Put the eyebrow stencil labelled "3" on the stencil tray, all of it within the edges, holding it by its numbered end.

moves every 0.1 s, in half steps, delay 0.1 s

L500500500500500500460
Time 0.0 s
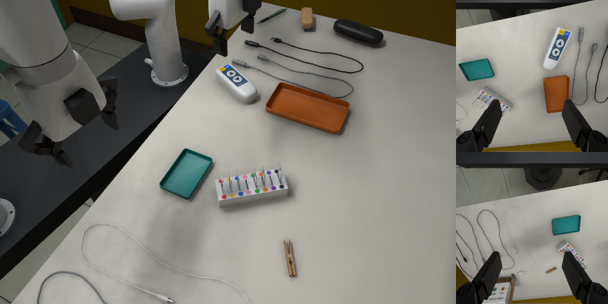C552 R442611339500600500559500580089e335553335 L502616411500600500559500580089e449556504

L500502492500492500460
L503504477500478500460
L506508460500460500460
L508510449500446500460
L508512443500440500477
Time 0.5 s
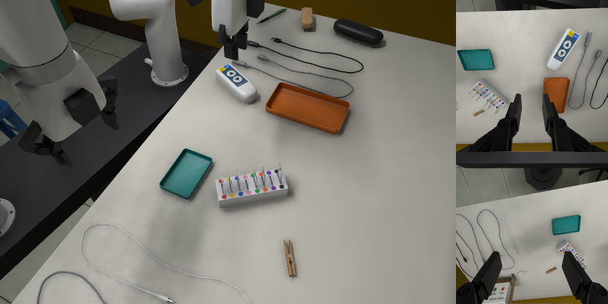C552 R442611339500600500559500580089e335553335 L503617405500600500538500592021e449553497

L508512441500440500500
L508512441500440500500
L510514439500438500500
L508514441499438499500
L510514442499438499500
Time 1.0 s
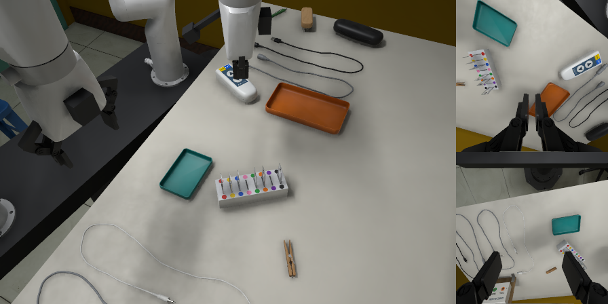C552 R442611339500600500559500580089e335553335 L506620390500600501486499599010e451551481

L507514439499438499500
L507516439500438500500
L508518443500438500500
L510516442497438500500
L507520442499438499500
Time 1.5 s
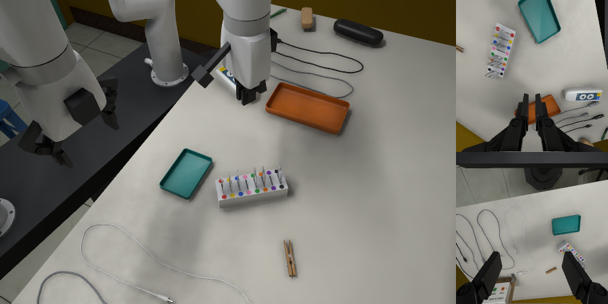C552 R442611339500600500559500580089e335553335 L508624375500600500437499578010e454552467

L510520442500438500500
L507522442500440500500
L508524443499440499500
L506526446499440499500
L506530446499438501500
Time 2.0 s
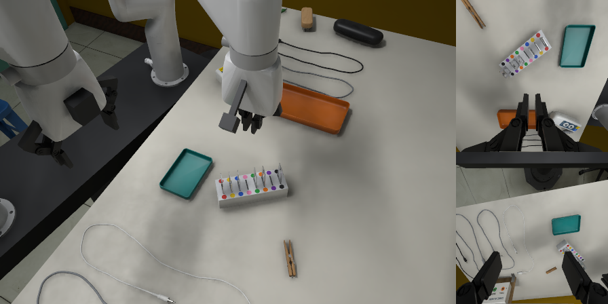C552 R442611339500600500559500580089e335553335 L510630361500600500406500535010e457555453

L508534449499438501500
L510540456500438500500
L504540467499446499500
L501536482499458499500
L503522492499474499500
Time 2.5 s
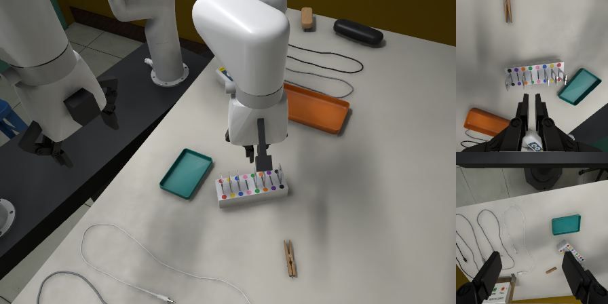C552 R442611339500600500559500580089e335553335 L511639351500600500401500487010e459560443

L500510497500488500500
L499504499
hold
hold
L500518500500502500500e493504493
